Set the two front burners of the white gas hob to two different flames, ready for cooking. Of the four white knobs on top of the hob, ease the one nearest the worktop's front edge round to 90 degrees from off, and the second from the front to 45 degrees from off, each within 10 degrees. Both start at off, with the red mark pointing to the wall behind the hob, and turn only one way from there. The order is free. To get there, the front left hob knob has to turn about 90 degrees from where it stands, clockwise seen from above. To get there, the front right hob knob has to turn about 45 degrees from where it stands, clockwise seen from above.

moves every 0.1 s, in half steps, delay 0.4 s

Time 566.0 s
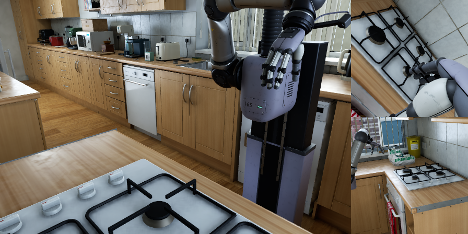C520 R561533394500600500426500432081t513490603i518589604m503590605r489590602e534488472

hold
R500498497
R495496489496500499500
R484494474488500496500
R471490455479500492500
R453484435469498488500
R434480417462498485500e449522493
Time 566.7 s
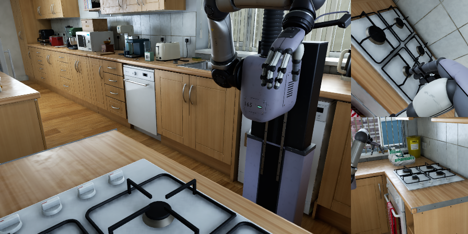C520 R561533393500600500426500432081t513490603i518589604m503590605r489590602e534488472

R417476403453498484500e438530491
R397474393445496484500e428538491
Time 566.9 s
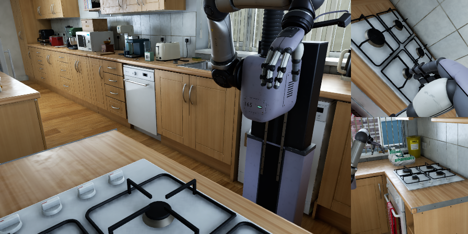C520 R559532390502600495426498432081t513490603i518589604m503590605r489590602e533489472

R376476388440494485500e421546494
R359480391436492487500e417556496
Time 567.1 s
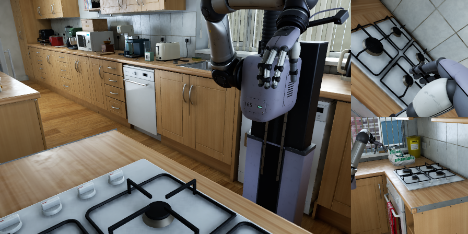C520 R555531384506599485427494432081t513490603i518589604m503590605r489590602e529490471

R344490398435490491500e413566498
R335504411437486495500
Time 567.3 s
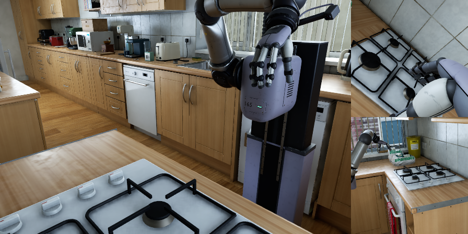C520 R547529375510595472427488433081t513490603i518589604m503590605r489590602e524493470

R332518426440480502500
R338532445444472510500
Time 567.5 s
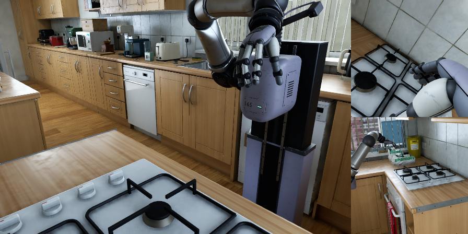C520 R537526365515589456427480434081t513490603i518589604m503590605r489590602e518497470

R353540465452464520500e425588509
R375542483459460530500e438584508
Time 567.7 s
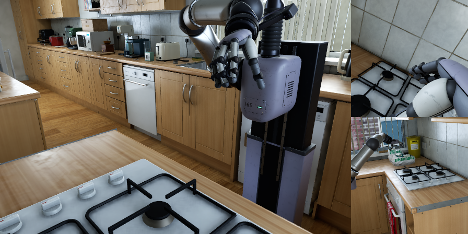C520 R524526357518579442429470437081t513490603i518589604m503590605r489590602e511503470

R401540499469456537500
R423538509479454544500e464568502
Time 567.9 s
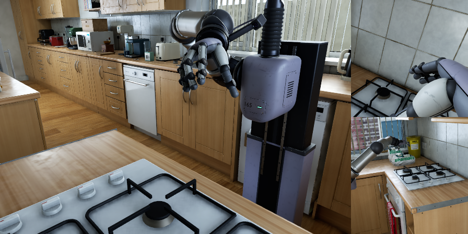C520 R510527351521569431434458438081t513490603i518589604m503590605r489590602e504509470

R437536517490454549500e475558497
R441540525502458553500e483548496
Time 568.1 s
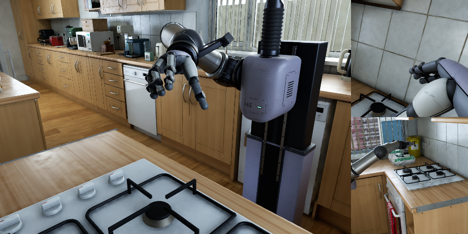C520 R499530349524562425443446438081t513490603i518589604m503590605r489590602e499516471

R440550534515462555500e489540492
R434564542526470553500e492534494
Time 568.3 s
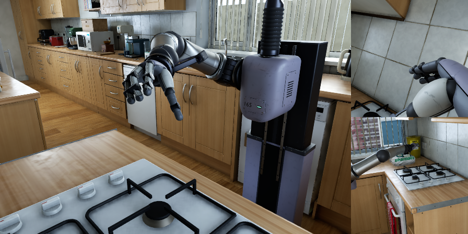C520 R492533349527559424458436436081t513490603i518589604m503590605r489590602e495521471

R426578550537476548500e496530492
R417590559545484544500e497528490
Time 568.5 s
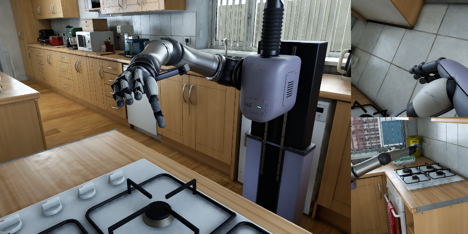C520 R487536350527562426476430433081t513490603i518589604m503590605r489590602e494526471

R411594567551490538500e500526493
R410594576556496532500e500526490
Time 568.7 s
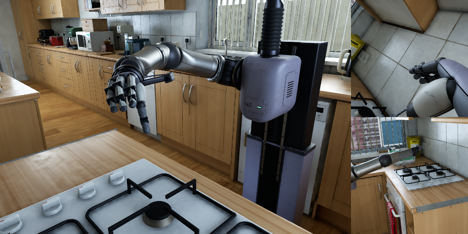C520 R482541354524569432493432427081t513490603i518589604m503590605r489590602e493529470

R411588582555502526500e499520492
R416582585554506521500e501518496
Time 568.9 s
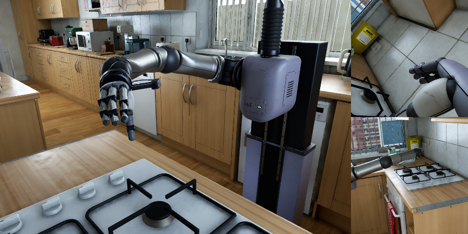C520 R475548358518579442505440420081t513490603i518589604m503590605r489590602e493531470

R424572584549510517500e498516496
R436560577544510514500e498514496
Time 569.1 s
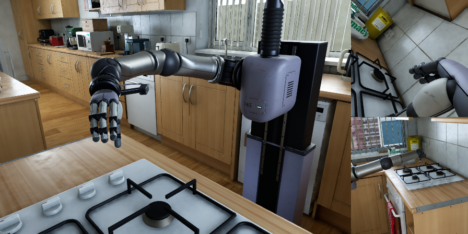C520 R467556364511588454512453413081t513490603i518589604m503590605r489590602e493533469

R448546566538510509500e501512496
R462534551530508506500
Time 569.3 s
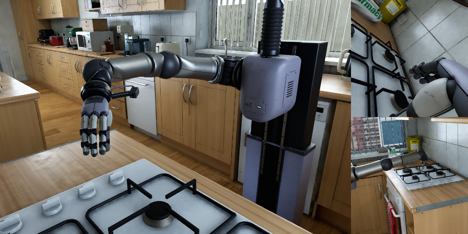C520 R460564371505595468513467406081t513490603i518589604m503590605r489590602e492535469

R476524534521506505500
R488512521
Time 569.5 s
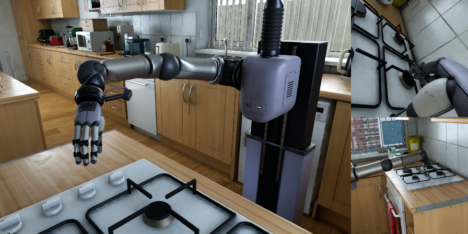C520 R454569378501598480512480403081t513490603i518589604m503590605r489590602e492536469

hold
R499498504502502501500
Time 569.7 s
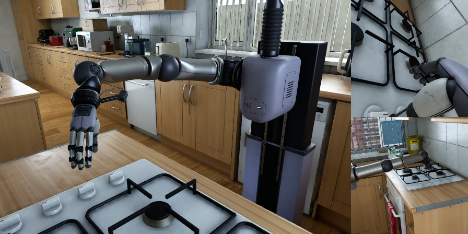C520 R450572383498599489510489401081t513490603i518589604m503590605r489590602e492537468

R502498501
hold
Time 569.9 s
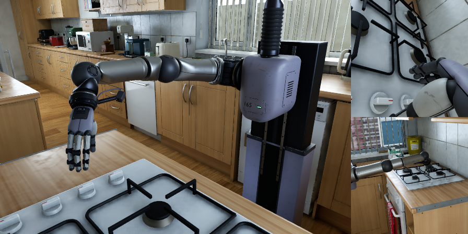C520 R448574386497600494508494401081t513490603i518589604m503590605r489590602e493537468

hold
R504524483503500510500t500505501i500495501m500494500r500494500
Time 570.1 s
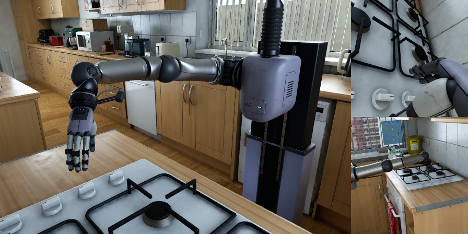C520 R448574386497600494508495400081t513490603i518589604m503590605r489590602e492537468

R502552470505500518500t500512501i500488501m500488500r500488500
R501576467505500521500i500487501m500488500r500488500
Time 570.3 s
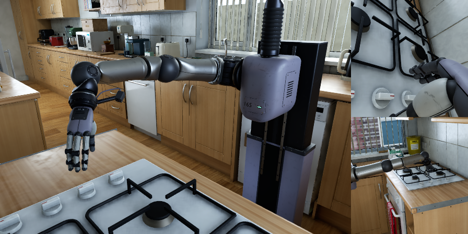C520 R448574386497600495508495400081t513490603i518589604m503590605r489590602e492537468

R502582472t500512500i500489500m500488500r500489500
R502568487501502508500t500512500i500489500m500488500r500488500
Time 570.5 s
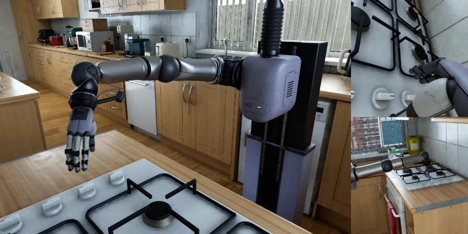C520 R448575386496600495508495400081t513491604i518588605m503588605r490588602e493537468

R502550494t500512500i500489500m500488500r500488500
R503528500500500503500t500505500i500499500m500499500r500494500
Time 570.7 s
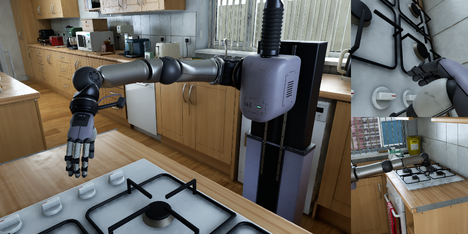C520 R448581383490599497508497400066t513500605i518578606m503579605r490579602e494540465

Rt501518497i500491499m500495499r500495500
Rt500503500i500496500m500496500
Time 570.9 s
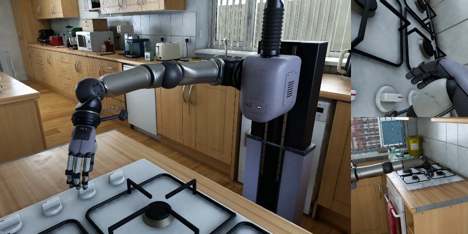C520 R447587381488599497508498400054t513506605i518572606m503572605r490573602e495543463

Rt500504500m500497500
Rt501516496i500489498m500493499
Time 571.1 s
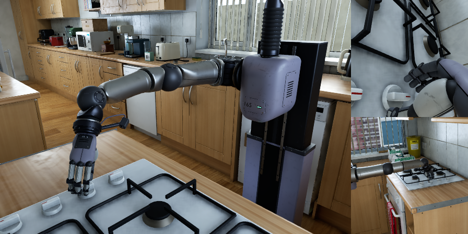C520 R447590381487599497507498400043t513512605i518567606m503567605r490566602e495544463

Rt500497500i500501500m500499500
Ri500503500
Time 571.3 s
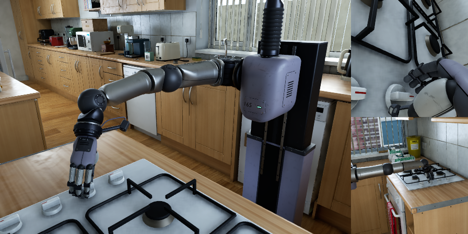C520 R447591381486599497508499400031t513520604i518563605m503565605r490565602e495544463

Rt500495502i500498501m500497501r500495500
Rt500498501i500495500
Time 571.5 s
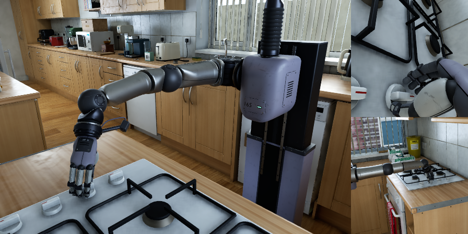C520 R447591381486599497508499400028t513521604i518560605m503563605r490564602e495544463

Rm500495500r500495500
Rt500499500i500494500m500494500r500495500
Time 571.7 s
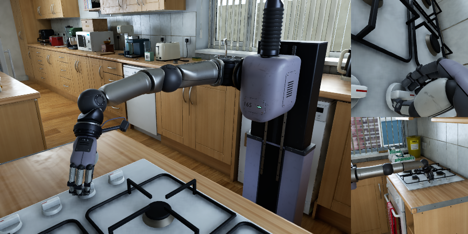C520 R447591381486599497508498400030t513519604i518561605m503562605r490564602e495544464

Rm500494500r500495500
R503498500i500495500m500495500r500495500
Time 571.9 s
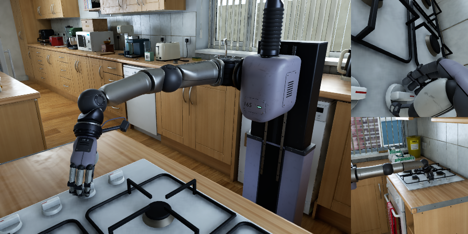C520 R447591381486599497508498400029t513517605i518558606m503560606r490560602e495544463

Ri500494500m500500499r500494500
Ri500494500r500494500
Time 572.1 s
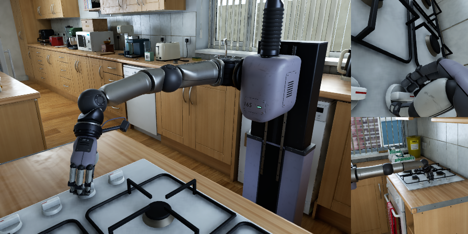C520 R447591381486599497508498400026t513517605i518555605m503557605r490558602e495544463

Ri500494500r500499500
Ri500493500
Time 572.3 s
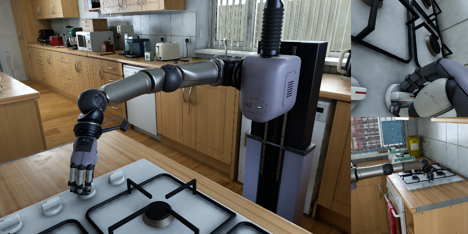C520 R447591381486599497508498400024t513517605i518552606m503555606r490555602e495544463

Rt500508499i500497499m500498500r500497499
Rt501516497i499494497m500495499
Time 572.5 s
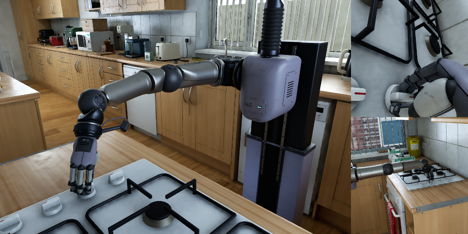C520 R447591381486599497508498400023t513516605i518548606m503556605r489552603e495544463

Rt502522494i499491495m500493498r500496498
Rt502520494i499490495r501495498
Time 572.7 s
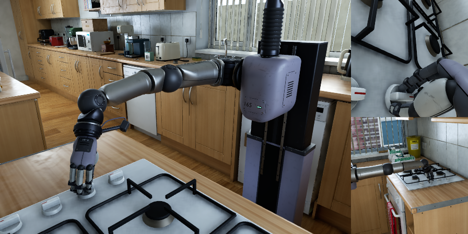C520 R447591381486599497508498400021t513516605i518545606m503556605r489553603e495544463

R502496501500502500500t503520494i499489496m500492498
R502496501500510500500i499489496r501496499
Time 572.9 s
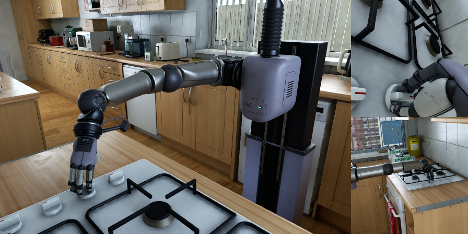C520 R447591381486599497508498400015t512521604i518544605m503555605r489552603e495544463

R503496500500520500500i500489495m500492497
R503498500499532502500
R503498500499542502500
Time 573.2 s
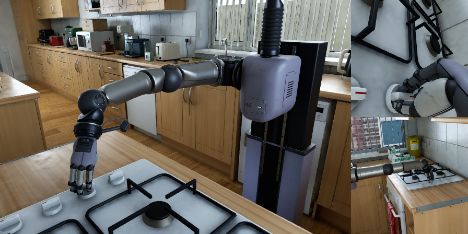C520 R447591381486599497508499400012t512523604i517543604m503554605r489551602e495545463

R503498500499548502500e490468518
R503498500500550500500t504520493i498492496
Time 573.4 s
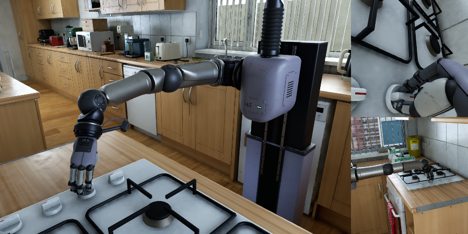C520 R447591381487599498506499400012t511523604i516542605m503554605r489551602e494544464

R504498498500550500500
R504498498500550500500
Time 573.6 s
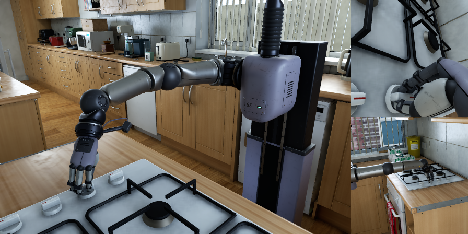C520 R447591381486599499497499400011t511523604i519541604m503553605r489551602e493541467

R504498498500550500500
R504498498500552500500
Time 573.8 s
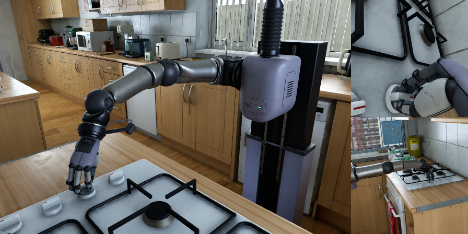C520 R447591381486599501483498401011t511523604i519541604m503554605r489551602e492538468

R504498498500552500500t505519494i499490496m501491497r501495498
R504498498500550500500
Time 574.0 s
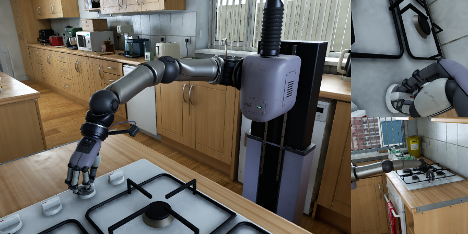C520 R447591381486599503470498405011t511524604i518542604m503554605r489551603e493536467

R504498498500546500500
R505498496500538500500
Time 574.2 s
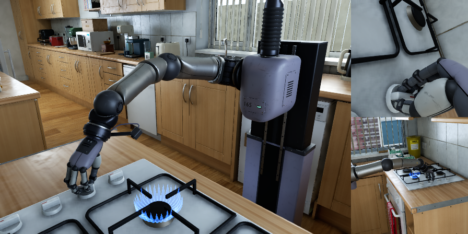C520 R447591380487599504457498410011t511524604i518542605m503554605r489552603e495534465

hold
R507498497500514500500
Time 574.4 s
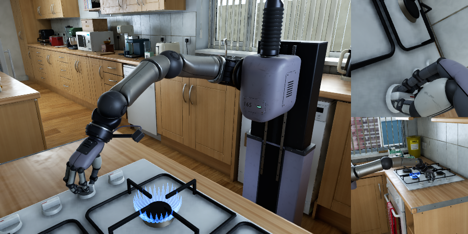C520 R447591380488599506445498416011t512524604i519542605m504554605r489552603e497532463

hold
Rt506520493
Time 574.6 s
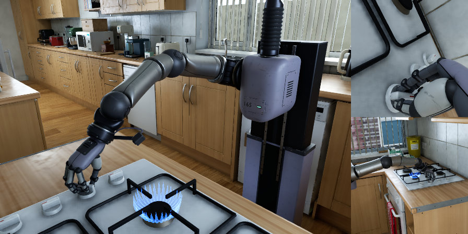C520 R447591380489599507435498424011t512524604i520541605m504554605r490551602e499532461

hold
hold
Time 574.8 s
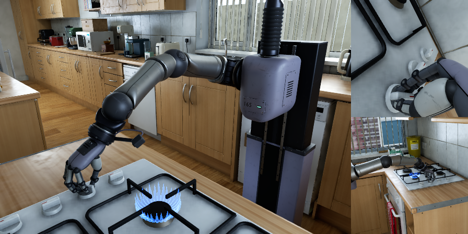C520 R447591380489599508430498428011t512524604i520541605m504554605r490551602e500532460

hold
R508494499t505517495m500493497r500496499
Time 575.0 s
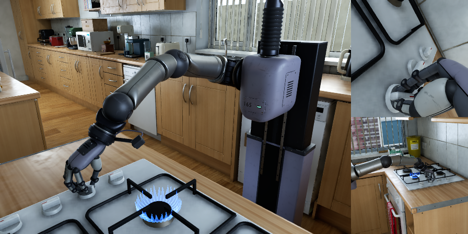C520 R447591380489599508429498430011t512524604i520541605m504554605r490551602e500532460

R508488499500496500500t502507499i498497499m500497499r500498499
R507476497501486498500t500499500i500501500m500501500r500501500
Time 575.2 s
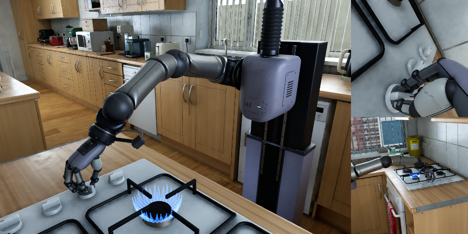C520 R447591380489599508429498430011t512524604i520541605m504553605r490551602e500532460

R507464500500474497500t500498500i501502500m500502500r500502500
R511456505499462494500t500497500i501502500m500503500r501503500
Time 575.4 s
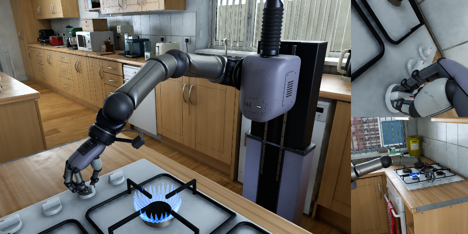C520 R447591380489599508429498430011t512524604i520541605m504553605r489551602e500532460

R515462513497456493500t501497500i501504500m500505500r500504500
R523476523499452492500t500491500i500517500m500510500r500510500e461490558
